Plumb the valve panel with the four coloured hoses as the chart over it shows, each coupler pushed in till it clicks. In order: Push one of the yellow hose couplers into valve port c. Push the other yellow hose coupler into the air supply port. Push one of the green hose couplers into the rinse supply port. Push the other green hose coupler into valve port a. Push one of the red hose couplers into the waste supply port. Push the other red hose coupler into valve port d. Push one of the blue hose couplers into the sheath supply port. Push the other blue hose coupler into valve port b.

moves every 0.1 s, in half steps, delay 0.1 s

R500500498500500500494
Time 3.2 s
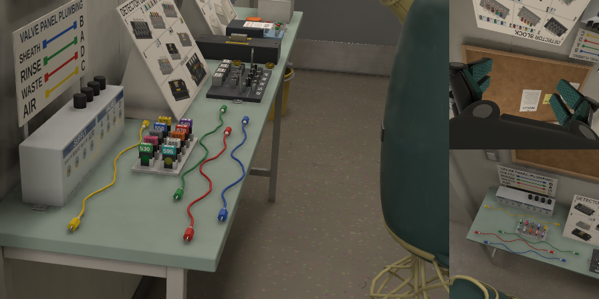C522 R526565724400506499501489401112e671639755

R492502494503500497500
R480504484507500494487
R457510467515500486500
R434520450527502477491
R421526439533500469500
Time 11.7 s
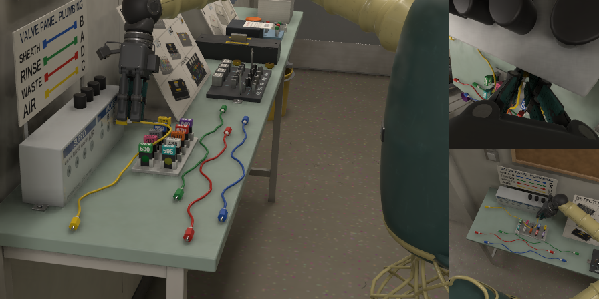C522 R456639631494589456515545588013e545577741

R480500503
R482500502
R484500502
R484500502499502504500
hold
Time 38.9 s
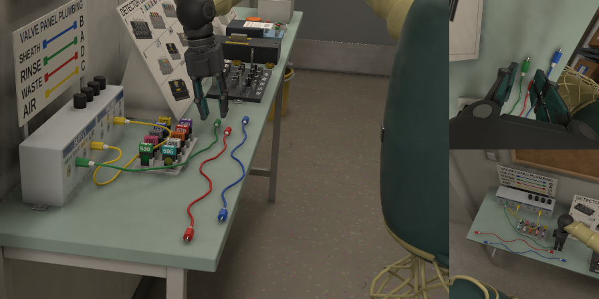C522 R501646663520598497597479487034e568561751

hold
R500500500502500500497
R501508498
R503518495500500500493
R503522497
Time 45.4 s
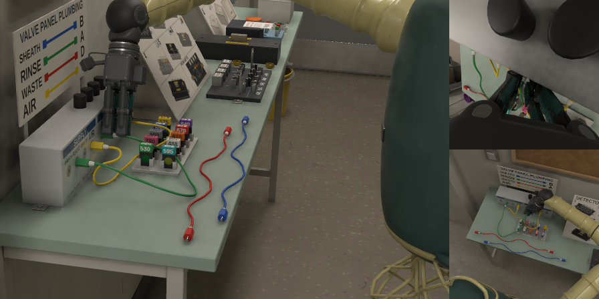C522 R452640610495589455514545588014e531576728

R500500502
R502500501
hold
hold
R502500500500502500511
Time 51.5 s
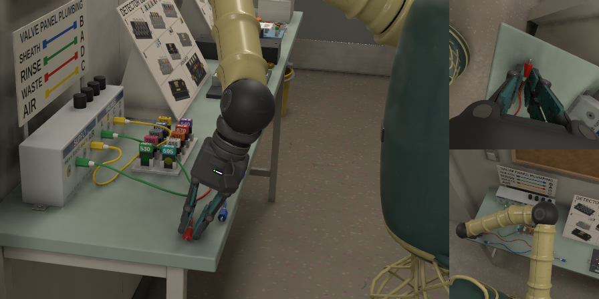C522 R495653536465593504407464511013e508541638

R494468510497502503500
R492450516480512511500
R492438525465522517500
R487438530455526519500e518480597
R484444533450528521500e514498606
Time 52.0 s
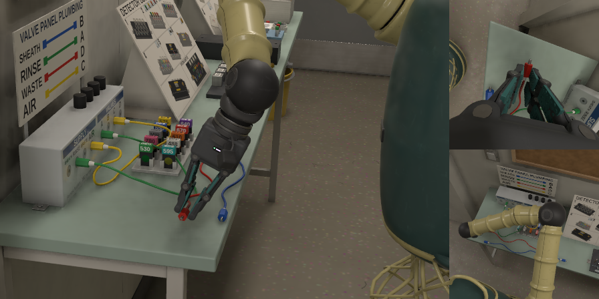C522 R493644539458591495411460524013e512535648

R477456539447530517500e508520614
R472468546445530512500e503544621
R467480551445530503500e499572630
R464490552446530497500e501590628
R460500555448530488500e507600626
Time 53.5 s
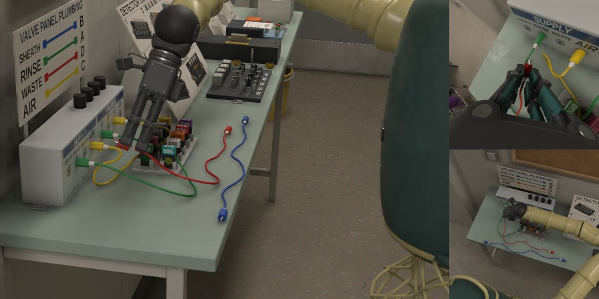C522 R464633579474584452490547588013e523571717

R455524517503516464500e475526473
R465520509503510479500e480518478
R476516504502506491500
R490510502
R498504500
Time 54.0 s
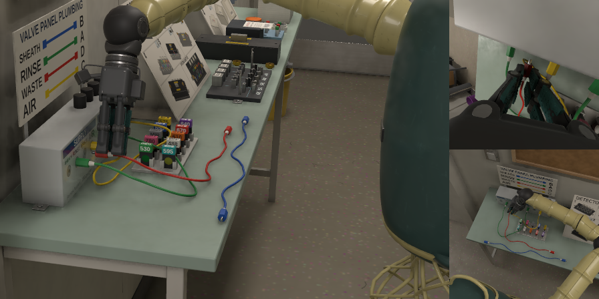C522 R453639584493589455515545588013e518576712

hold
hold
hold
hold
R498498499
R493496498
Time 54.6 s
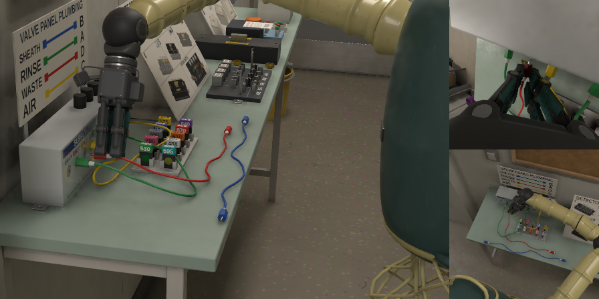C522 R453640584492589456515545588013e518577712

R491496496
R489498497
R488500501
R488500503
R490498502
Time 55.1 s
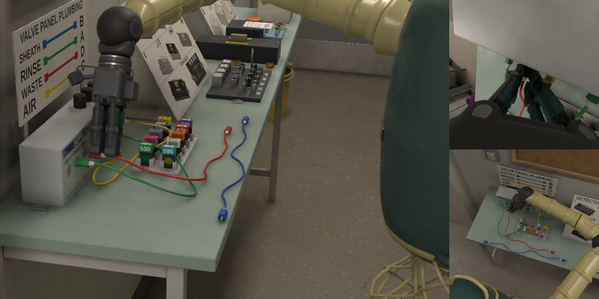C522 R450639583493589456515545588013e517577711

R488498501
R484498502
R482498502
R480498503
R480500503
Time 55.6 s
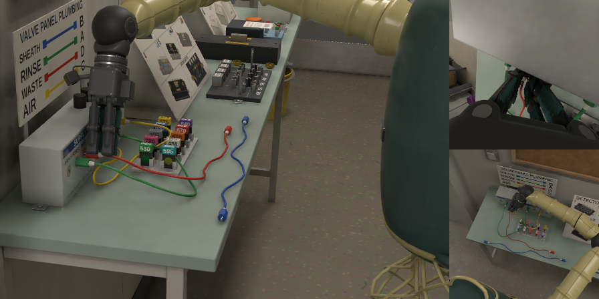C522 R448639584494589456515545588013e517578710

R486498501
hold
hold
R492500500
R498500500
R502498500
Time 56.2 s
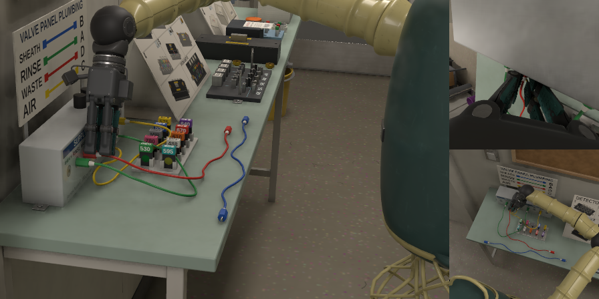C522 R448639584493589456515545588013e516578710

R504498499
hold
hold
R502498500500498500511
hold
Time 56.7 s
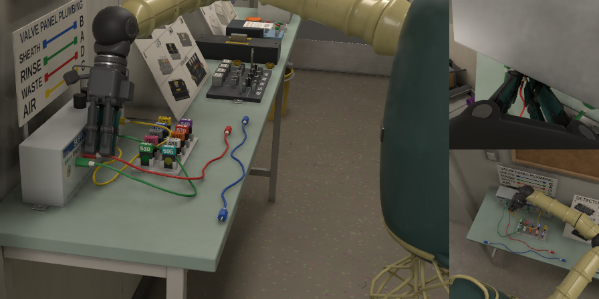C522 R448639584492589456515545588013e517577710

R500498500500500500500
R500500500
hold
hold
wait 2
R505486505
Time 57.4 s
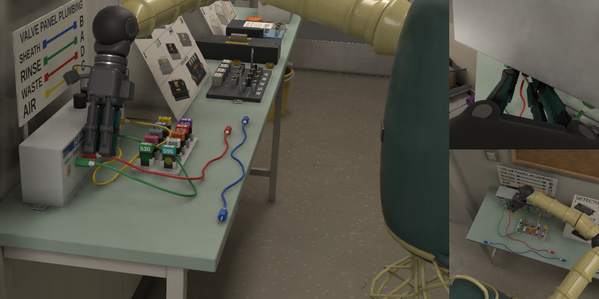C522 R448639584492589455514545588024e517577710

R513470509500502500500
R533448510500510502500
R558436510499522504509
R582440523498534509500
R593456543498542509500
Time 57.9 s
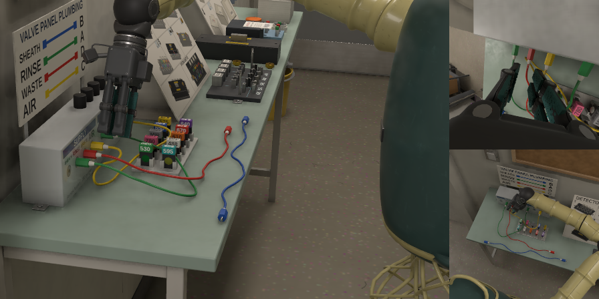C522 R457628586485589456523546586033e522570715

R594478563496548507500
R587494577493552506500e590470579
R583502586493554504500e590488579
R580504589492556500500
R576506590492558492500
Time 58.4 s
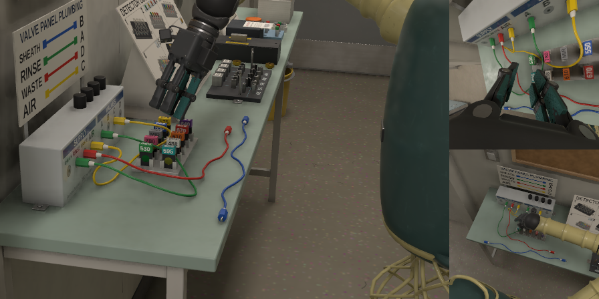C522 R482624606460585465556553563033e545558735

R574504589494558485500
R571504587497556480500
R569506588500554477500e568504541
R565512589503552472500e560508534
R560524590507552471500e551510531
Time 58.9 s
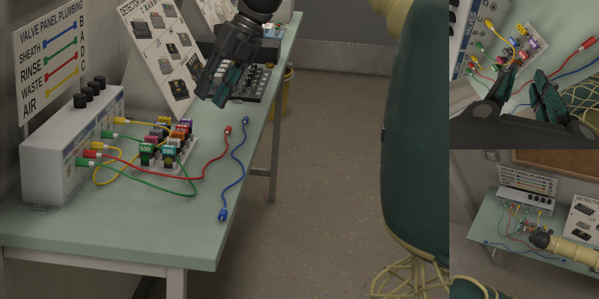C522 R502626629459589482587545523033e568558750

R548548585509548471500
R533572574510544473500
R514576556509534479500
R503568538509524485500
R500550523506514492500
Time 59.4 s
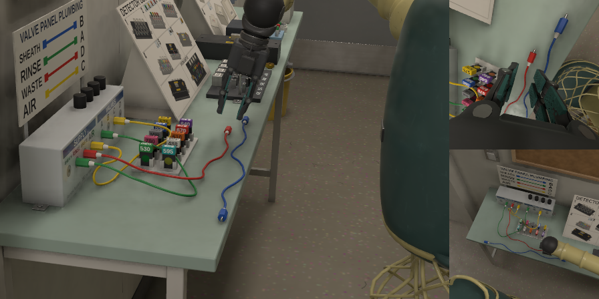C522 R511641649475597500596524489033e576563756

R499530513
R501514504
hold
hold
hold
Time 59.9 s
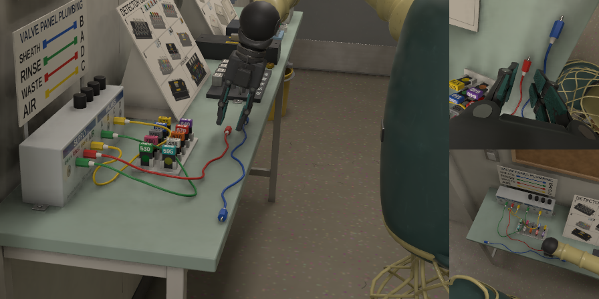C522 R511647651478597503596523486033e575566756

hold
hold
hold
R498498499
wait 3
R498510500
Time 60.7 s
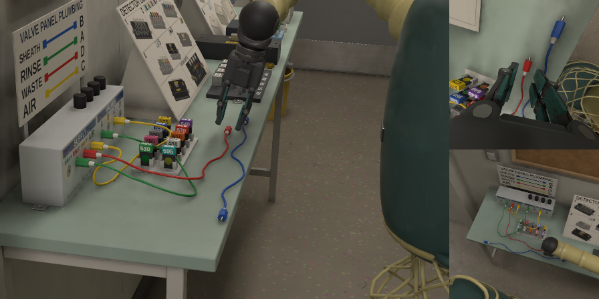C522 R511647651478597503596523486033e574565755

R497520503500500500494
R497524503
R496522501500500500492
R496518499
R498514499500500500497
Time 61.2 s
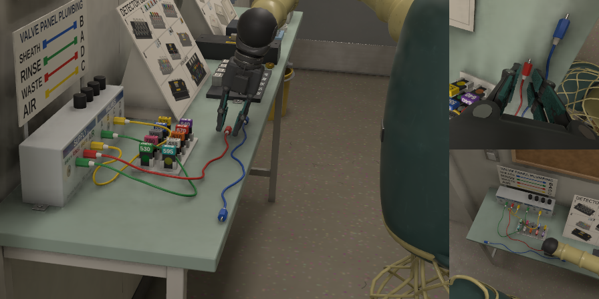C522 R510651652478597503596522486024e573567755

R498508500
R500504500
Re498508500
hold
hold
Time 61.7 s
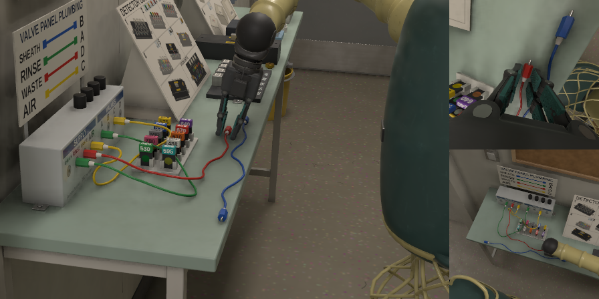C522 R509653652478597503596522486021e573568756

hold
R500502500502500500479
hold
hold
hold
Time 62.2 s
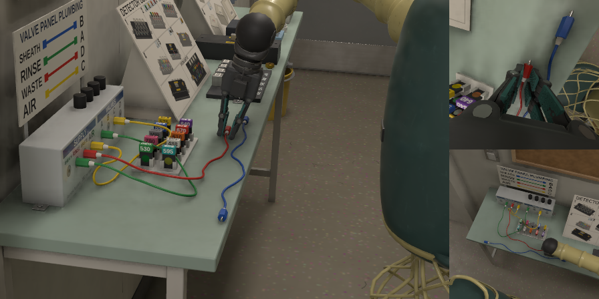C522 R509653652478597504596522486014e572569755

hold
hold
R495486497
R491468496500496500500
R484440496497482505500
R478416495495466512500
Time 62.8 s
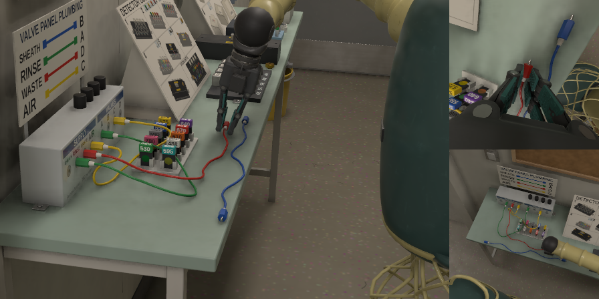C522 R508649651478597503597523489014e572567755

R476408496496454516500
R473412492496448517500e549502521
R466424488496446517500
R457438484498444517500
R443462477500444516500
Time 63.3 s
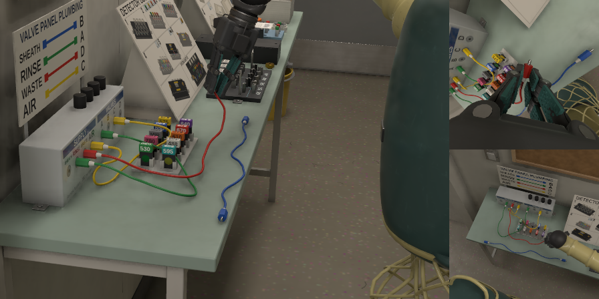C522 R500626649466593486588537530014e584565759

R433484471501444512500
R429500470500444508500
R424506476500442506500
R421510481499442504500e441520480
R418516483498442500500e432526474
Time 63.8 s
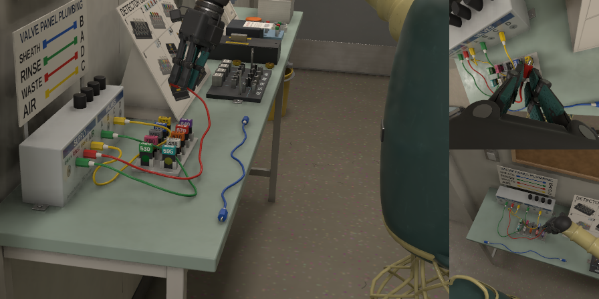C522 R482623643470590469557543570014e575565756

R419532487498444499500e429532472
R425548490495448497500e429540470
R447560495495456497500
R468564498496466499500
R487548499498482500500
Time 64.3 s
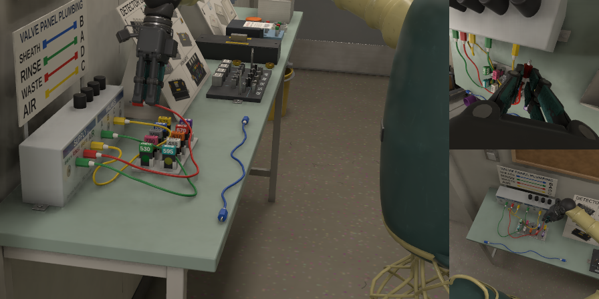C522 R463634641490589456520545587014e557574749

R498530500500494500500
R502514500
hold
hold
hold
R498496499
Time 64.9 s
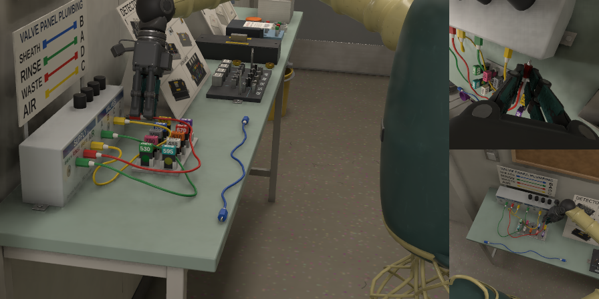C522 R462641641493589456515545588014e554578748

R493494498
R491494498
R491496498
R491498498
R490500500
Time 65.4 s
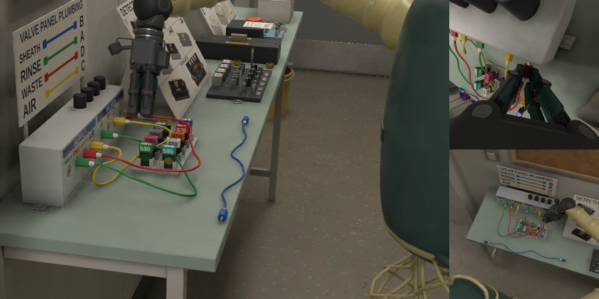C522 R460639641493589456515545588014e553578747

R488500501
R488498501
R488498501
R486498501
R484498502
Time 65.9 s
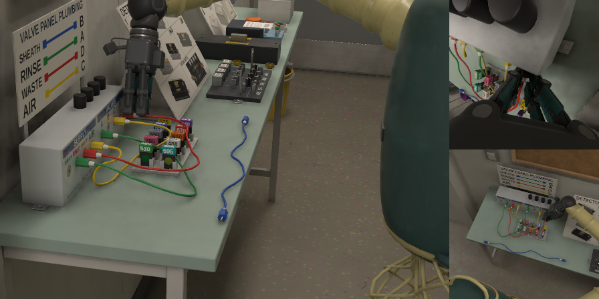C522 R458640641494589456515545588013e551578746

R482498502
R480498503
R480500503
hold
hold
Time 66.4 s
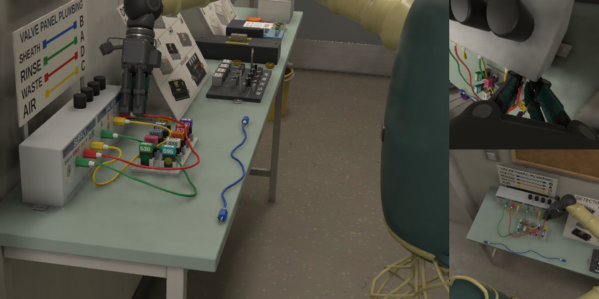C522 R457640641495589455515545588013e550578745

R492498502
R498498500
R502498500
R502498500
R502498500
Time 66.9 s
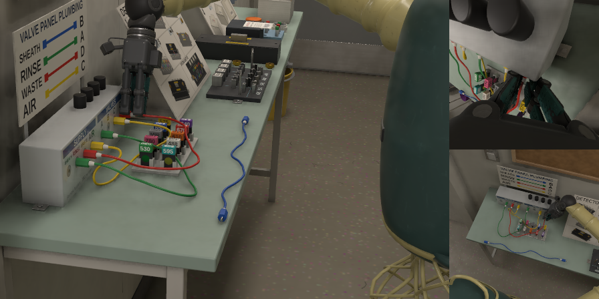C522 R457640641493589456515545588013e551578746

hold
hold
R502498500500500500511
hold
hold
hold
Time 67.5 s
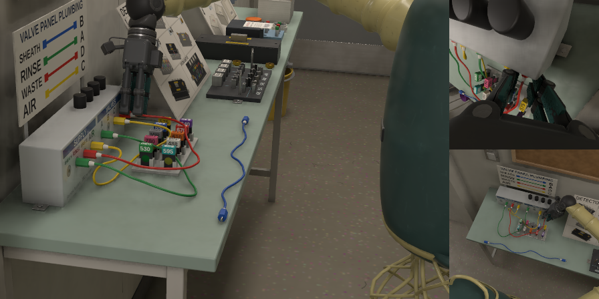C522 R457639641493589456515545588024e551578746

hold
hold
R503486503
R513472509499498502500
R536454512500494515500
R561446505503488528506
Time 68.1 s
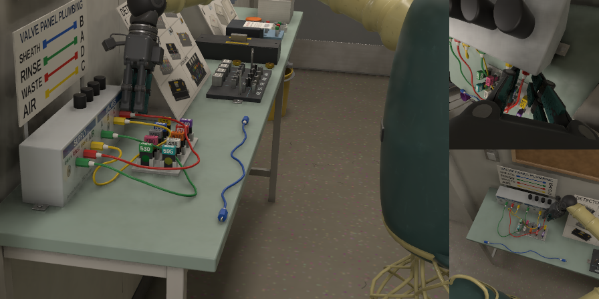C522 R458637642492589455514546588024e553577747

R574458473506482542500
R571482439508478549509
R562502419511476551500
R553508417513474550500e497496497
R550510418516474548500e478496487
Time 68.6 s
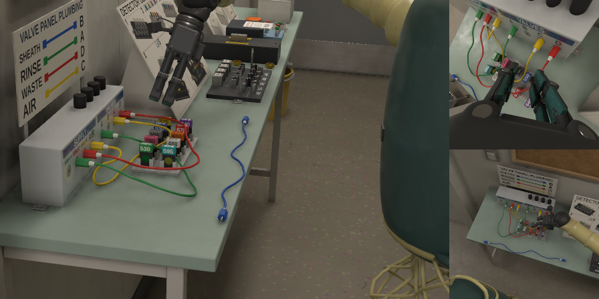C522 R475629632466584458483539591034e566574754

R548510418520474547500e464492478
R545508417525474543500e443486461
R545506417531474540500e427476446
R545504415535472534500e414460427
R546502412540470529500e406442406
